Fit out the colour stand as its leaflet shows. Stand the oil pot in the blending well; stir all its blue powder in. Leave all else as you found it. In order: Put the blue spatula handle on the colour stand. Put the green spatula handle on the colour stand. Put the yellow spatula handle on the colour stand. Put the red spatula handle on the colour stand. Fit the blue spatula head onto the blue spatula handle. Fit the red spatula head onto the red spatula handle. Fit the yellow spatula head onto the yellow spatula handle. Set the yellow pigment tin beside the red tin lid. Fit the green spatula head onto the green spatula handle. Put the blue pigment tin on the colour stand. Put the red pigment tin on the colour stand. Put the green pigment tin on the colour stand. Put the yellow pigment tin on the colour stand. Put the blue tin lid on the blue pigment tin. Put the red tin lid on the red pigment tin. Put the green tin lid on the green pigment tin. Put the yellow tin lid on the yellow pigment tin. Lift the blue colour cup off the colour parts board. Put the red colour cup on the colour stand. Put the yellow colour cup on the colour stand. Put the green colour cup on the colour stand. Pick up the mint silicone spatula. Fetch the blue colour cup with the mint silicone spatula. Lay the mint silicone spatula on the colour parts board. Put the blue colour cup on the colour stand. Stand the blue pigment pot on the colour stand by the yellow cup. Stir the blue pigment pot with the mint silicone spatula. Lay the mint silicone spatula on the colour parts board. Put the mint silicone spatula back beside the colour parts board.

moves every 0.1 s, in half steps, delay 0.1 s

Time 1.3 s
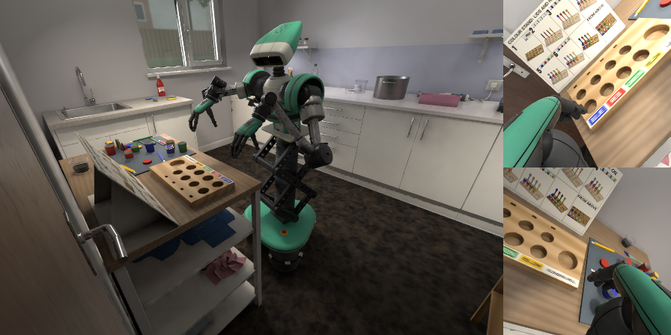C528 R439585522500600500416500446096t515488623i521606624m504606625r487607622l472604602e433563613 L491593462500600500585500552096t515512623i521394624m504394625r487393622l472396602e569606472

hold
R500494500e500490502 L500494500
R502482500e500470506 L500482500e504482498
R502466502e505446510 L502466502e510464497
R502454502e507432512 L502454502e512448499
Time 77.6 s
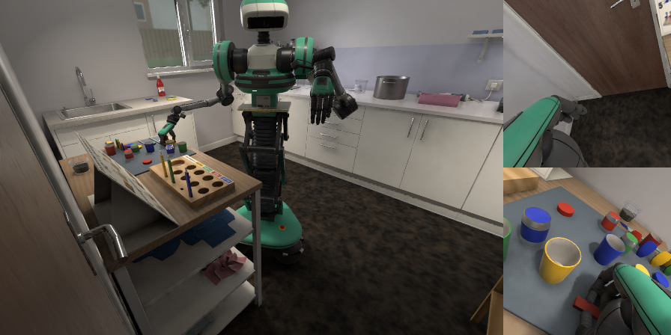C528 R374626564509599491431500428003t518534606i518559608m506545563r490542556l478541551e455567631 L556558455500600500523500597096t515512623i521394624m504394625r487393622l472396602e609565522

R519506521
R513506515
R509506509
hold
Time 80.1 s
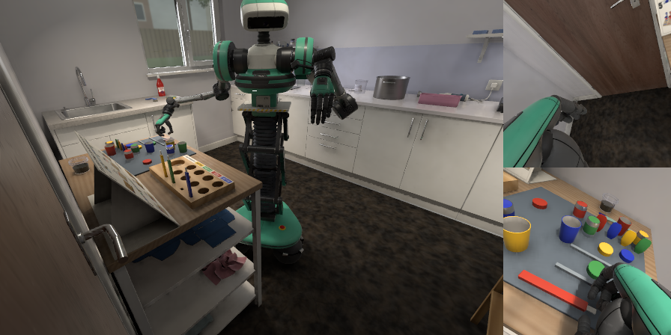C528 R362618587518597484432501427013t517527606i517567608m506544574r490540566l479540559e447560636 L556558455500600500523500597096t515512623i521394624m504394625r487393622l472396602e609565522

hold
R500500500
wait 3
R497502492
R497504484
R497510480
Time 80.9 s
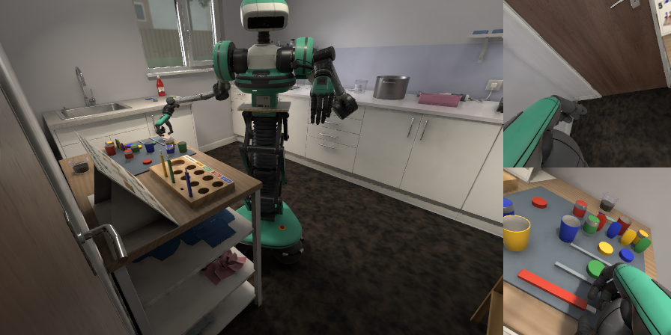C528 R362619586518597484432501427013t517527606i517567608m506544574r490540566l478539559e446560636 L556558455500600500523500597096t515512623i521394624m504394625r487393622l472396602e609565522

R497516482
R497520488
R498522494498502500500
R500520498
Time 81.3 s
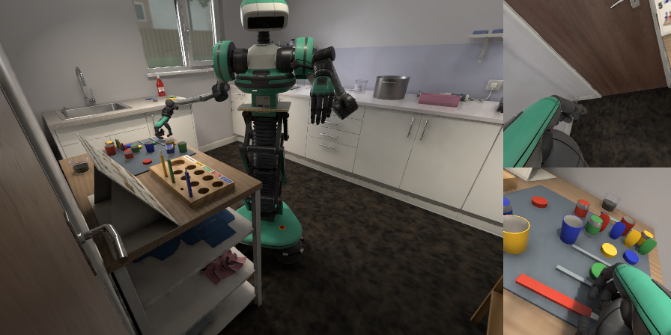C528 R361622583518597484432501427013t517527606i517567608m506544574r490540566l478539559e445562634 L556558455500600500523500597096t515512623i521394624m504394625r487393622l472396602e609565522

R500516500
R500512500
R500510500
hold
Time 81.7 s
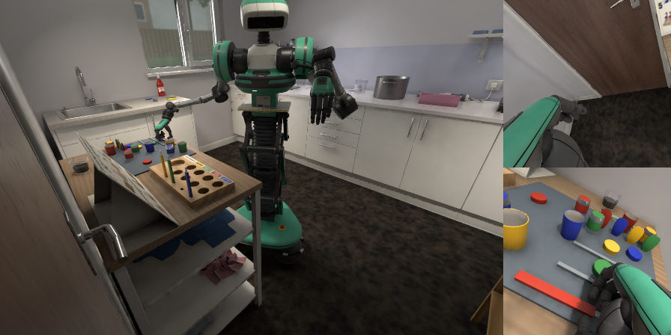C528 R361625583518597483431500428013t517527606i517567608m506544574r490540566l478539559e445563633 L556558455500600500523500597096t515512623i521394624m504394625r487393622l472396602e609565522

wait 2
R500500500
R500502500
hold
R500502500
R500504500t500503500i500497500
Rt500505500i500495500
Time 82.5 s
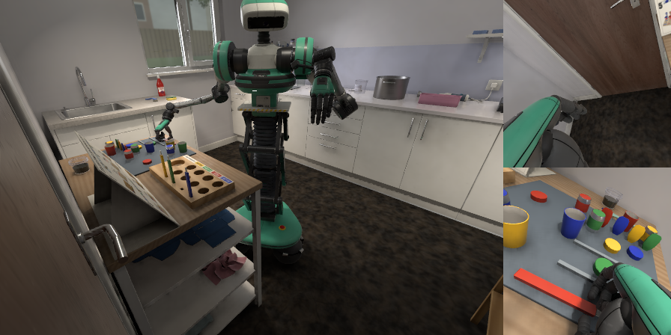C528 R361626583518597483431500428013t517527606i517567608m506544574r490540566l478539559e445563633 L556558455500600500523500597096t515512623i521394624m504394625r487393622l472396602e609565522

Ri501495500
Ri501495500
Ri501495500
Rt500503500i500495500
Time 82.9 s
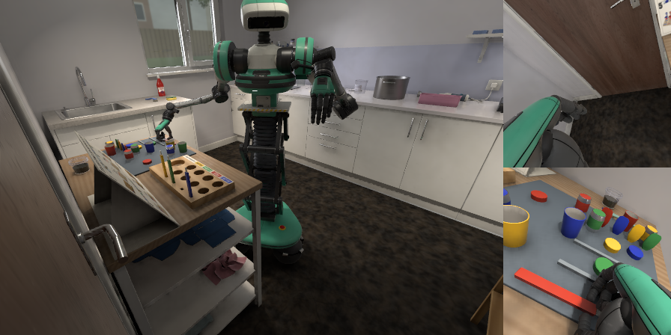C528 R361626583518597483431500428007t518530606i518561608m506544574r490540566l478539559e445563633 L556558455500600500523500597096t515512623i521394624m504394625r487393622l472396602e609565522

Rt500503500i500495500
Rt500504500i500497500
Rt500501499i500498499
Rt500504498i501496497m500500498r500500498l501501498
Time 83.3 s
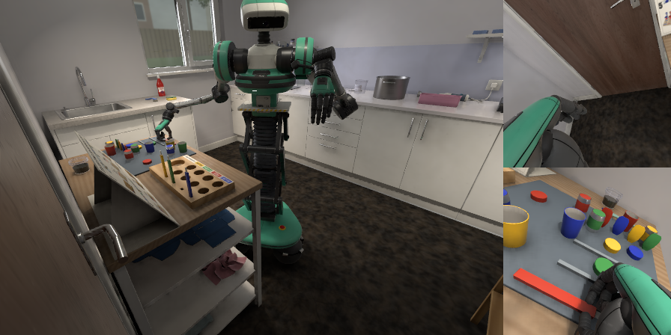C528 R361626583518597483431500428004t518532607i518557608m506544574r490540566l478539559e445563633 L556558455500600500523500597096t515512623i521394624m504394625r487393622l472396602e609565522

Rt500506497i501494496m500500497r500500497
Rm500500497l501501497
Rm500500497r500500497
R500504498m500500497r500500497l500500498
Rm500500497l500500498
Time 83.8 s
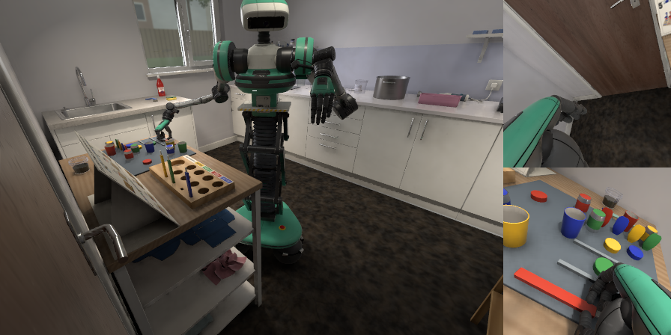C528 R361626583518597483431500428003t518533606i518558608m506544570r490540562l479540556e445563633 L556558455500600500523500597096t515512623i521394624m504394625r487393622l472396602e609565522

Rm500500497r500500497l500500498
hold
Rm500500497r500501497l500501498
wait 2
R500484498m500501498r500501498l500501498
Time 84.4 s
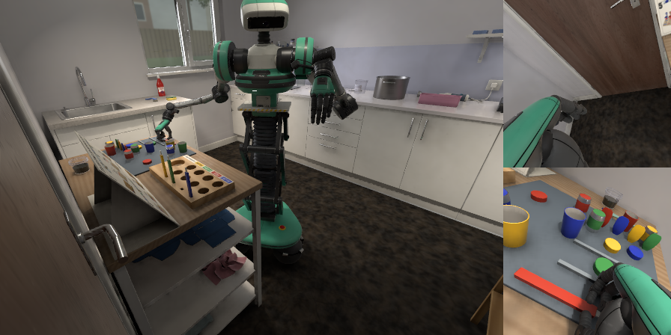C528 R361626583518597483431500428003t518533606i518558608m507544565r490541558l478541553e445563633 L556558455500600500523500597096t515512623i521394624m504394625r487393622l472396602e609565522

R500460498
R500430498t500503498m500501498
R501412492500498500500t500501499i501496498r499502499
R505412462500496502500t500500499m500500501r499501500l500500501
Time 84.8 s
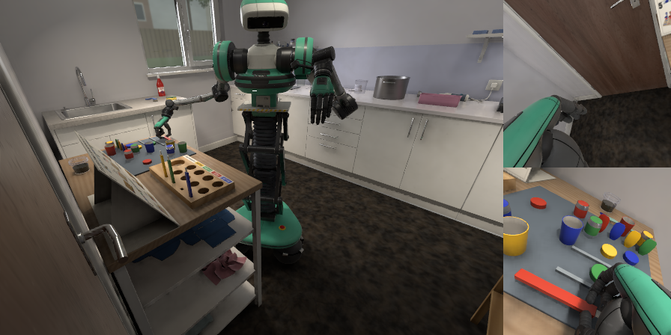C528 R361617583518597483431500427003t518533606i518558608m506545563r490542556l478542551e445560636 L556558455500600500523500597096t515512623i521394624m504394625r487393622l472396602e609565522

R509426429501494508500t500501499r499501501e495510490
R512444403499488516500i501495497r500500501e496526476
R515460393500482524500t499500499i500497498
R517472389500480530500m500499501r500500501l501499501
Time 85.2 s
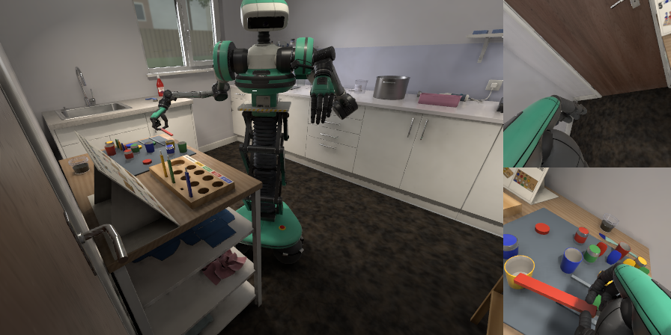C528 R363603568511598484436495423004t518533606i519558608m506545564r490543557l478542552e444562633 L556558455500600500523500597096t515512623i521394624m504394625r487393622l472396602e609564522

R521478388500478532500
R525478388498478532500
R529478390498478532500
R533480392498478532500m500500501
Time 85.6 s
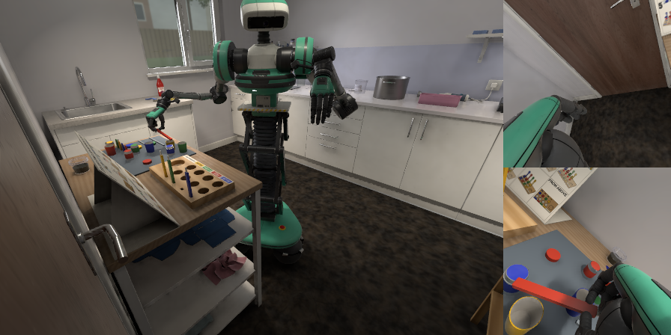C528 R366598546492598484451482415004t517532606i518558607m507544565r490542558l478541553e442566629 L556558455500600500523500597096t515512623i521394624m504394625r487393622l472396602e609564522

R539480393500478532500t501502500i501496499
R543480395500478530500
R547478399500478530500
R550478401498478530500t500501499
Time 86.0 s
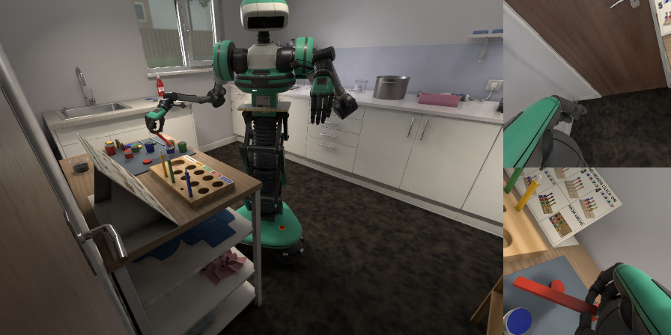C528 R374594524473595482469474409003t518533606i519558608m507544566r490542558l478541553e438570622 L556558455500600500523500597096t515512623i521394624m504394625r487393622l472396602e609564522

R552478400498478532500
R554478400498478532500
R556478402500478532500
R558478404500478530500t500502499i501496497
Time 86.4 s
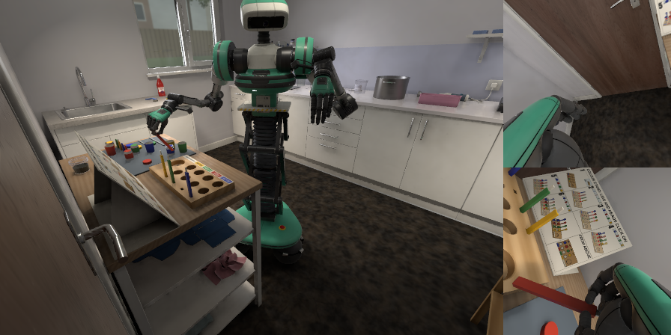C528 R384589503456586476490469406003t518533606i519558608m507544566r490542558l478541553e435575612 L556558455500600500523500597096t515512623i521394624m504394625r487393622l472396602e609564522

R560478406500478530500t500503499i501495497m500500499l500500499e492524438
R562480408498478530500t500504498m500501498r500500499e496524436
R564480410498478530500i501493497r500501498l500501498
R566480411500478532500t500505497i501493496m500501498
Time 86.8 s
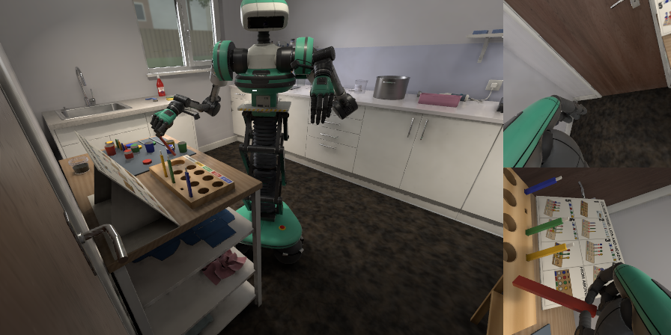C528 R395585484443575468512469406003t518533606i519558608m507545565r490542558l478541552e433579599 L556558455500600500523500597096t515512623i521394624m504394625r487393622l472396602e609565522

R568476413500478532500i501492495
R571478415500478530500
R575480419498478530500
R579480425498478530500
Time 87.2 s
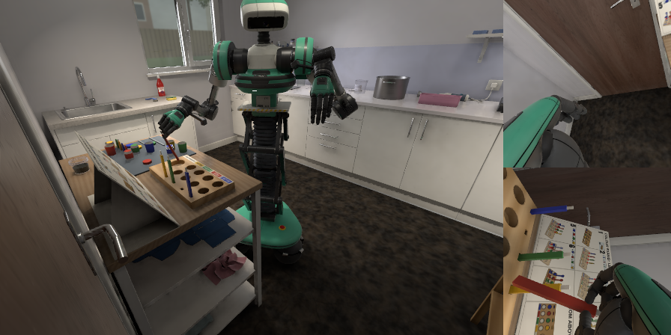C528 R409580466433562459532474409003t518533606i519558608m507545563r490543556l478542551e432581585 L556558455500600500523500597096t515512623i521394624m504394625r487393622l472396602e609565522

R586480430500476530500
R590480436500476530500
R590486438500478530500
R574506431500478530500
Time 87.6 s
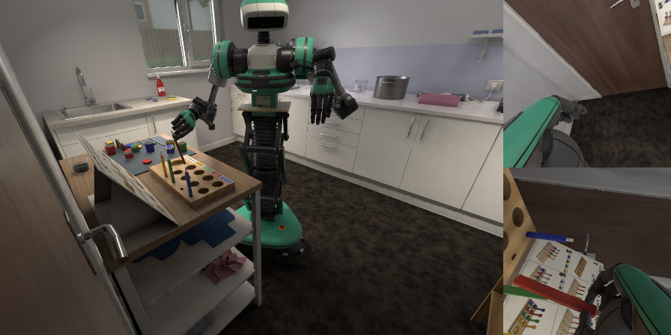C528 R427575451428546448551483416003t518533606i519558608m507545563r490543556l478542551e434582573 L556558455500600500523500597096t515512623i521394624m504394625r487393622l472396602e609565522

R551530422500478530500
R515552423500478530500
R486562433500480526500
R469556454499484518500
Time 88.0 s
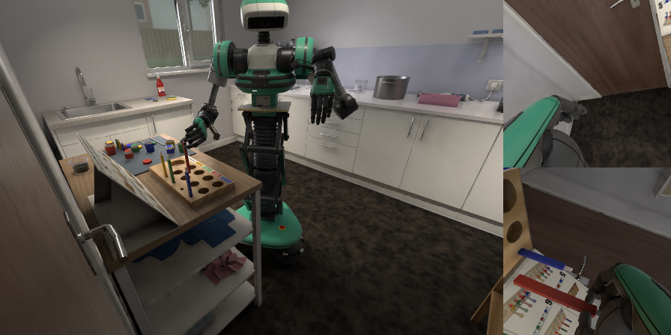C528 R436581436428531437565495424003t518533606i519558608m507545563r490543556l478542551e434580564 L556558455500600500523500597096t515512623i521394624m504394625r487393622l472396602e609565522

R472540472499490510500
R481522487
R489512493t500504498i501493496
R494506496500498500500t500501499i501495498
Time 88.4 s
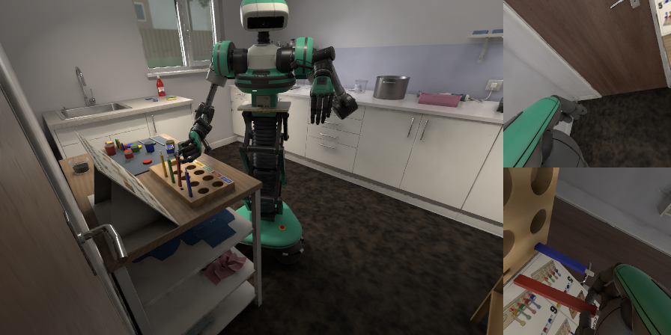C528 R431588430430525433569499428003t518533606i519558608m507545563r490543556l478542551e432579562 L556558455500600500523500597096t515512623i521394624m504394625r487393622l472396602e609565522

Ri500496498m500499501r500499501l501500501
R498502500m500499502l501499501
Rr500499502l501499502
hold
